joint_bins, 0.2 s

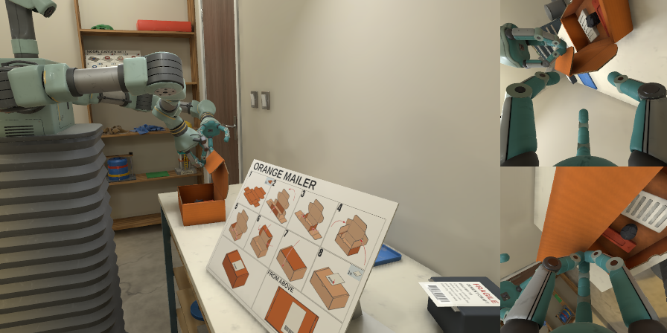R joints 97 15 -113 110 -146 66 89, 526 46 177, 47 30 -83, -87 -1 -50, 0, tips 0 -5 146, 6 4 147, -6 5 147. L joints 78 43 -87 63 -58 79 73, 597 172 220, 1 -85 -52, -5 52 -85, 82, tips 0 49 146, 42 -25 147, -43 -25 147. Torso joints 446. Base. Camera 374 -1215 451, 25 94 -23, 96 -26 -2

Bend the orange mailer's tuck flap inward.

129 128 128 128 130 128 127 24 128 129 127 128 127 126 129 127 126 128 128 128 128 128 128 128 148 128 128 128 128 128 128 128 128 128 128 128 128 128
